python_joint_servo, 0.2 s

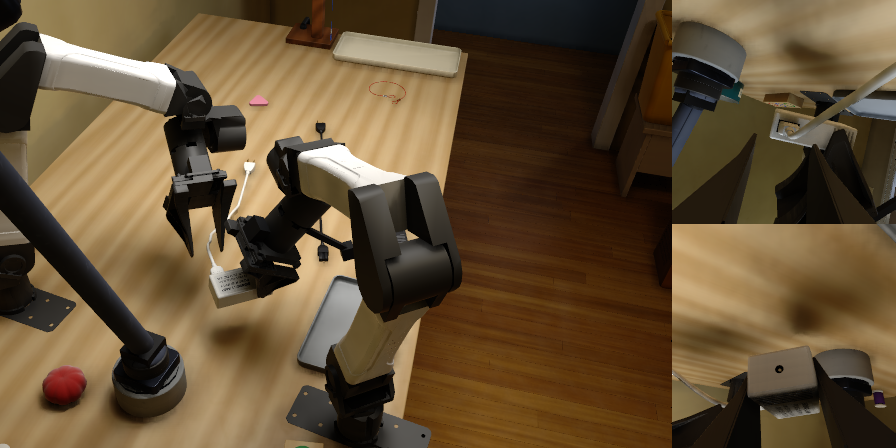R joints 45 -17 128 58 54 -91, 183 -87 91, -31 52 -80, -69 -70 -19, 45. L joints 43 11 104 73 30 -93, 190 9 119, -64 -59 -49, 71 -70 -10, 44. Camera -470 -425 833, 72 24 -65, 36 -93 5
right.servo_j([0.787, -0.295, 2.234, 1.017, 0.947, -1.580])
right.gripper.move(0.045)
left.servo_j([0.747, 0.197, 1.810, 1.278, 0.523, -1.623])
left.gripper.move(0.044)

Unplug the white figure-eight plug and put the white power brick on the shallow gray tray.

right.gripper.move(0.035)
left.servo_j([0.779, 0.179, 1.858, 1.170, 0.516, -1.547])
